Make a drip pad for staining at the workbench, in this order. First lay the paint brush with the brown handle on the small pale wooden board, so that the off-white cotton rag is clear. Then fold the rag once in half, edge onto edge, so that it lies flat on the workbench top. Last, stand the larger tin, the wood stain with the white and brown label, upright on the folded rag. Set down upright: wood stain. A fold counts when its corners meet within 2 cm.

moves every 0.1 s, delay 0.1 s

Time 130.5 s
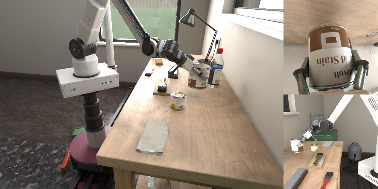C528 R575586477575562524469500595106e449469510

R469482458
R464492452
R463497450
R463499450
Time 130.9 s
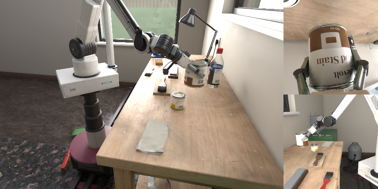C528 R564581462575562524469500595106e442467506

R463499450
R462499450
R462499450
R462499450
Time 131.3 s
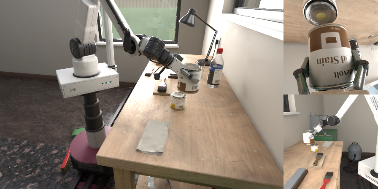C528 R552581445575562524469500595106e438468499

R463499450
R463499450
R463499450
R462499450
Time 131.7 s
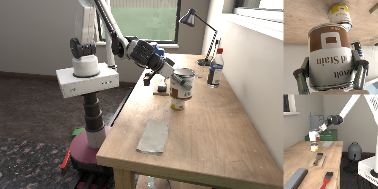C528 R539581429575562524469500595106e434470492

R462499450
R462499450500500500500
R463499450
R463499451
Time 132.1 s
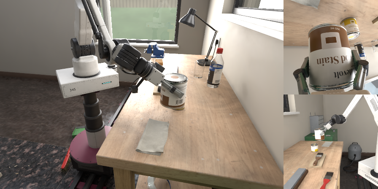C528 R527581412575562524469500595106e430473484

R463500451
R463502451
R466508455
R472517464
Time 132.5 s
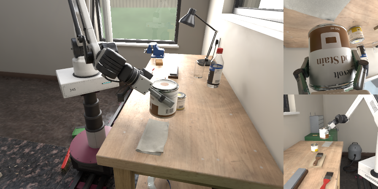C528 R515582396575562524469500595106e426477476

R481527475
R490535487
R496536494
R499532498
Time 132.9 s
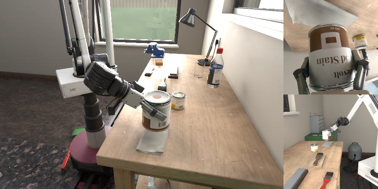C528 R510593389575561524469500595106e427484468

R499523500
R499512500
hold
hold
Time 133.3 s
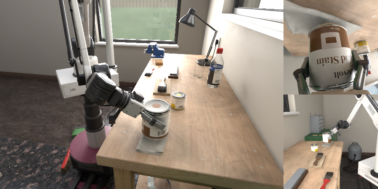C528 R510599389575562524469500595106e428487465

hold
R500504500
R500510500
R500515500
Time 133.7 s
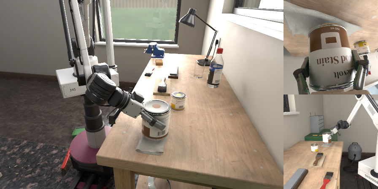C528 R510600389575562524469500595106e428488464

R499515500
R499510500
R499506500500500500519
hold
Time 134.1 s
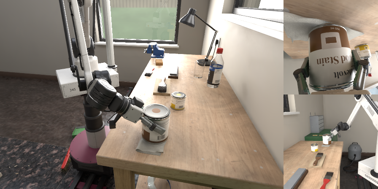C528 R510605389575561524469500595106e429490462

R500501500
hold
hold
hold
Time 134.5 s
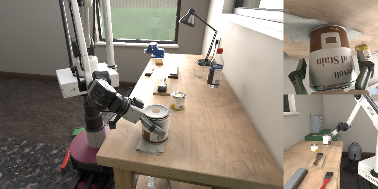C528 R510605389575561524469500595126e429490462

R499499500
R496492499
R490483497
R483469494
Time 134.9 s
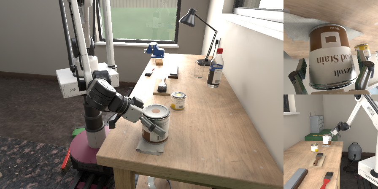C528 R509603389575562524469500595126e428489463

R476458492
R472451491
R471451491
R476459493
